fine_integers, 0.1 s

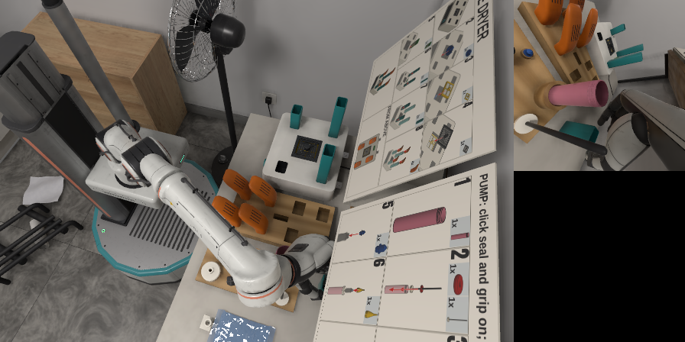R 800 -249 101, 58 -15 -80, 4 99 -15, 36, tips 21 27 177, 21 106 178, 9 61 105, -14 57 94, -30 55 84. Base. Camera 731 -470 979, -19 46 -87, 95 30 -4
80016,-24879,10088,-43,25182,-2046,3551,2101,2694,17653,2096,10627,17848,920,6124,10486,-1387,5744,9376,-3002,5531,8442,0,0,0

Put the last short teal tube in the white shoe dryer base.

80379,-24839,8731,-80,25124,-2168,3583,2097,2695,17653,2092,10603,17844,917,6135,10509,-1391,5752,9334,-2990,5553,8404,-6,3,1
